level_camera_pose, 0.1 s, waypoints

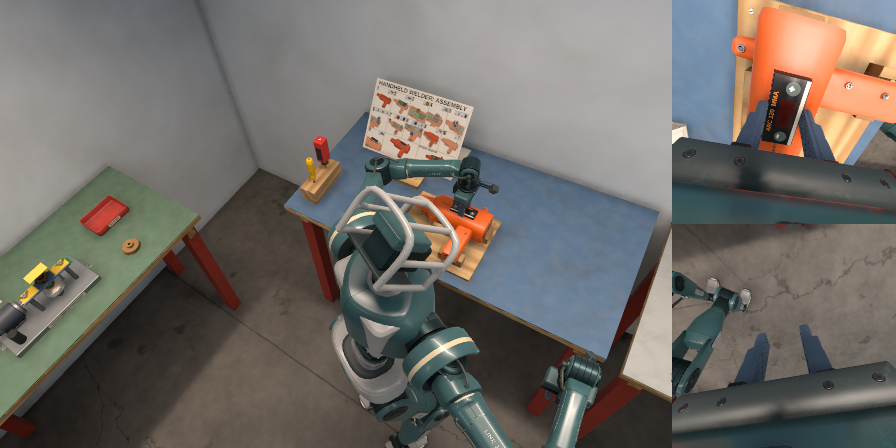R 420 1313 363, 0 100 0, 85 0 -53, 38. L 292 1349 1035, 1 100 0, -57 1 -82, 39. Base. Camera 1471, -10 80 60, 99 12 0
R605828341500600500585500447038 L573837509501600500443501418039 B500500500

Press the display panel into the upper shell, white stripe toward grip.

R605829341500600500585500447038 L573840509501600500443501418029 B501500500
